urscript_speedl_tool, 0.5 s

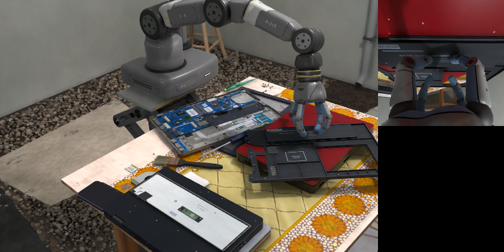R 270 626 972, 0 93 -36, 71 -26 -66, 49, tips 0 -31 123, 32 0 123, 0 31 123, -32 0 123. Camera 1410, -4 52 85, 100 7 0

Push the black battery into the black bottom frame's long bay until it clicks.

speedl(in_tool([0.001, -0.004, 0.007, 0.01, 0.00, -0.01]), a=5)
rq_move(152)
set_thumb([0.000, -0.004, 0.000])
set_index([0.000, 0.000, 0.000])
set_middle([0.000, 0.000, 0.000])
set_ring([0.000, 0.000, 0.000])
